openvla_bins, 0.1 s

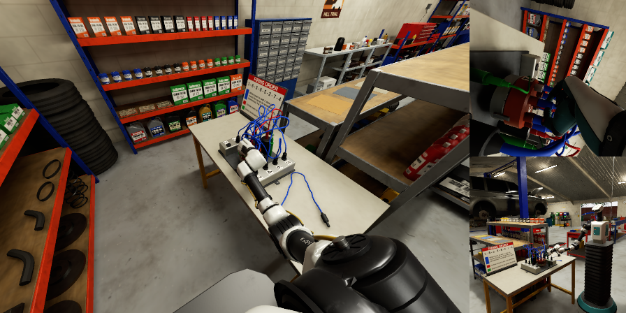R 83 -49 900, 44 -18 88, -85 -40 34, 3, tips 15 33 106, 18 57 108, 6 45 63, -10 43 56, -22 42 51. Base. Head -30 42. Camera 725, 0 -74 -67

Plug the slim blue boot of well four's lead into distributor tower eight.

128 127 128 128 124 123 0 128 129 126 128 129 131 128 128 128 128 128 128 128 128 128 128 128 128 128 128
